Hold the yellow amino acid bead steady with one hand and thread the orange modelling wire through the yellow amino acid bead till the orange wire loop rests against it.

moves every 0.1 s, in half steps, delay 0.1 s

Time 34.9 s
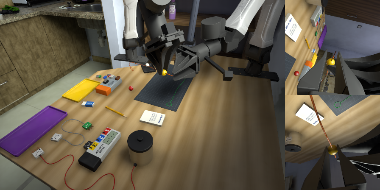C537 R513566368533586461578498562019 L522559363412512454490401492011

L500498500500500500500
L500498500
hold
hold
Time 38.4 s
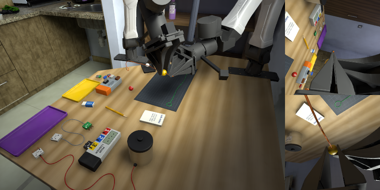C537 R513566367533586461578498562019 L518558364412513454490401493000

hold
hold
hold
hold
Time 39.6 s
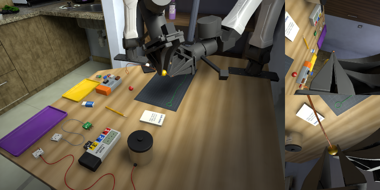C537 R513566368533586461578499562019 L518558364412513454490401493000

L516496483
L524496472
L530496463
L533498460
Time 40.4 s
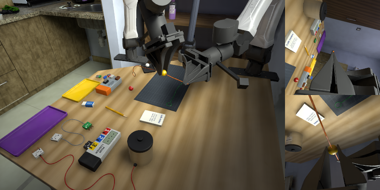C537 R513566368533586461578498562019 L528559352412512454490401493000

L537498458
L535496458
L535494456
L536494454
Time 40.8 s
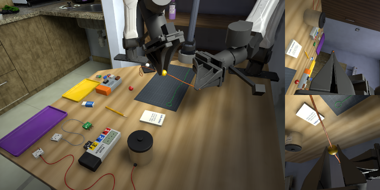C537 R513566367533586460578499562019 L534558345412512455490401493000

L538492453
L540492453
L540494455
L536498460
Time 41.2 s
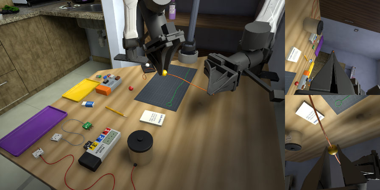C537 R513566367533585460578499562019 L541557337411512455490401493000

L527500469
L516500481
hold
hold
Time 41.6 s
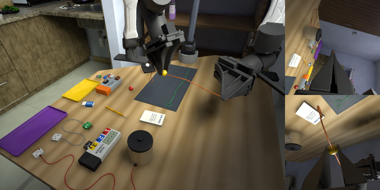C537 R513566367533585460578499562019 L545557332412512454491401493000

hold
hold
hold
R497500504499500504500 L502502498
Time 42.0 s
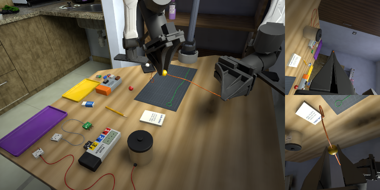C537 R513566367533585460578499562019 L545557332412512454491401493000

R498500502499500506500 L505502495
R498502500496500507500 L508502491
R500502500495500507500 L511500488
R500500498495500507500 L513498486
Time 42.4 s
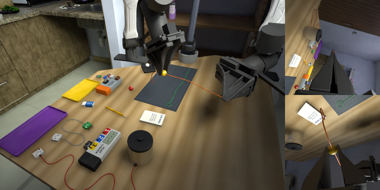C537 R513566367530586459578502562019 L546557330412512454490401493000

R500498498495500507500 L511496484
L511496484
R498500500 L511494484
L513494484
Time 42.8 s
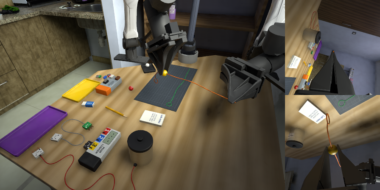C537 R513566367528586456578507562019 L548556328412512454490401493000

R500500502500500502500 L514494482
L513496484
R497502504 L511496486
hold
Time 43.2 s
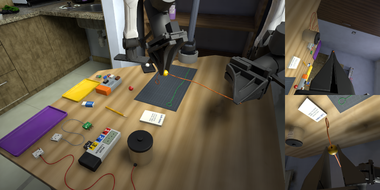C537 R514565366528585455578507562019 L550555326411512455490401493000

R495504507
L505498495
hold
hold
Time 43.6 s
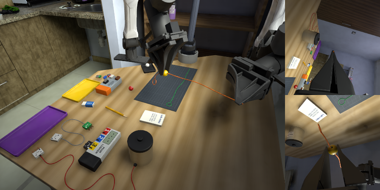C537 R513566366528585455578507562019 L551555325411512455490401492000

hold
hold
hold
hold
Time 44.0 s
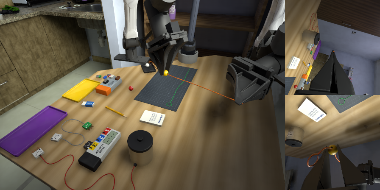C537 R514566366528585455578507562019 L551555325411512455490401492000

hold
hold
hold
hold
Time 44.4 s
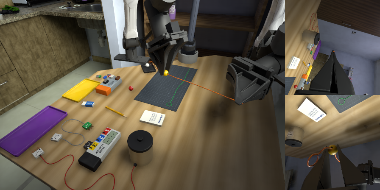C537 R514566366528585455578507562019 L551555325411512455490401492000

hold
hold
hold
hold
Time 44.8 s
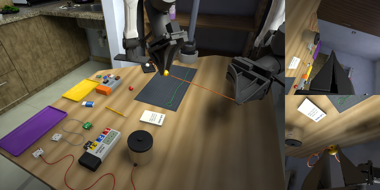C537 R514566366528585455578507562019 L551555325411512455490401492000

hold
hold
hold
hold
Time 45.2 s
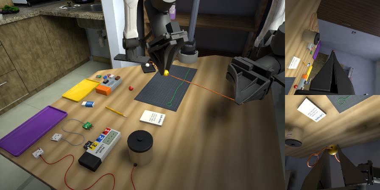C537 R514566366528585455578507562019 L551555325411512455490401492000

hold
hold
hold
hold
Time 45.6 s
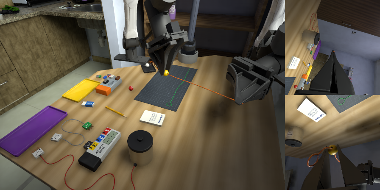C537 R514566366528585455578507562019 L551555325411512455490401492000

hold
hold
hold
R495502505507490507500 L500502502
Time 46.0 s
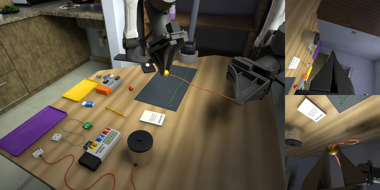C537 R514566366528585455578507562019 L551555325411512455490401492000

R495504505513480515500 L496504507
R493506507517472518500 L496504507
R495504507515474515500
R497502505510480510500 L500500500
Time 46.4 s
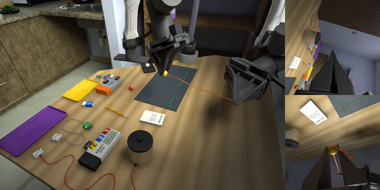C537 R513566367527590465569508572019 L550556327412512455490401492000

R497502504
hold
hold
hold
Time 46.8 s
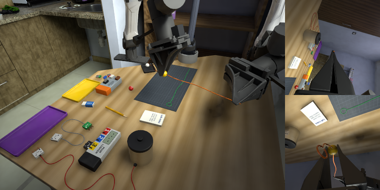C537 R513566367526591469564508577019 L550556327412512455490401493000

hold
hold
hold
hold
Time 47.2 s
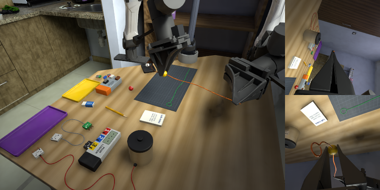C537 R513566367526591469564508577019 L550556327412512455490401493000

hold
hold
hold
hold
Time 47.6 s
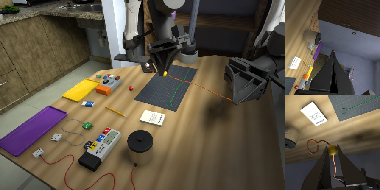C537 R513566367526591469564508577019 L550556327412512455490401493000

hold
hold
hold
hold
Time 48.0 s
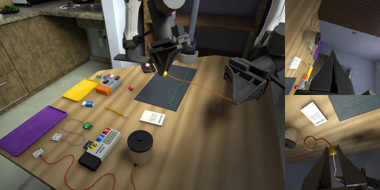C537 R513566367526591469564508577019 L550556327412512455490401493000

hold
hold
hold
hold
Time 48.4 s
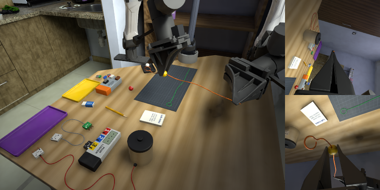C537 R513566367526591469564508577019 L550556327412512455490401493000

hold
hold
hold
hold
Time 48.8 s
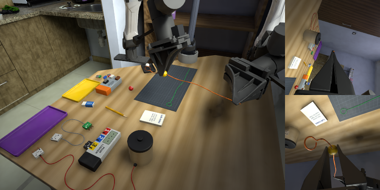C537 R513566367526591469564508577019 L550556327412512455490401493000

hold
hold
hold
hold
